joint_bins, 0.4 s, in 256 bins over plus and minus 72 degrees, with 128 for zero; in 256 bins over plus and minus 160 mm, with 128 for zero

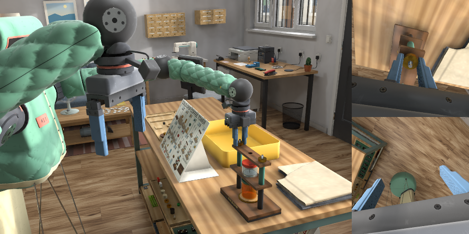R joints 147 81 -118 101 -76 116 -134, 587 -654 520, 0 0 -100, -43 -90 0, 110. L joints 97 17 -97 74 -83 86 -13, 914 -35 231, 0 0 -100, 94 35 0, 27. Torso joints 649. Base. Camera 707 -1216 742, -3 95 -32, 100 2 -5

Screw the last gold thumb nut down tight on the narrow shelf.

128 128 128 128 128 128 128 255 127 128 130 128 127 129 48 40 128 128 128 128
